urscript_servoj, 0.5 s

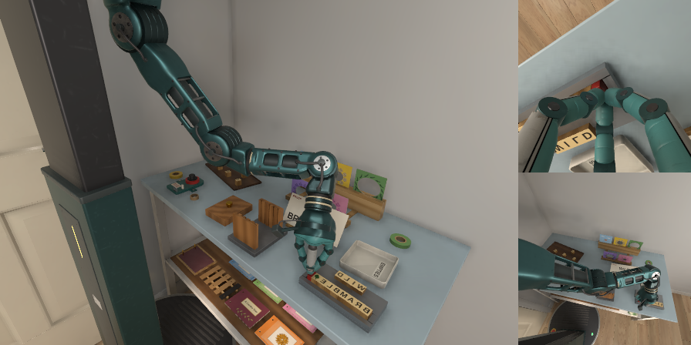R joints 73 32 62 -40 -90 -96, 153 -483 53, 0 -1 -100, 93 37 0, 0, tips 0 -8 153, 7 4 154, -8 5 153. Torso joints 736. Camera -330 -689 538, 72 55 -42, 62 -79 2
servoj([1.2767, 0.5626, 1.0786, -0.6943, -1.5630, -1.6779])
rq_move(254)
set_thumb([0.000, -0.008, 0.153])
set_index([0.007, 0.004, 0.154])
set_middle([-0.008, 0.005, 0.153])
set_torso([0.736])

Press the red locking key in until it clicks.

servoj([1.2770, 0.5679, 1.0382, -0.6947, -1.5362, -1.6558])
rq_move(255)
set_thumb([0.000, -0.002, 0.151])
set_index([0.000, 0.000, 0.150])
set_middle([0.000, 0.000, 0.150])
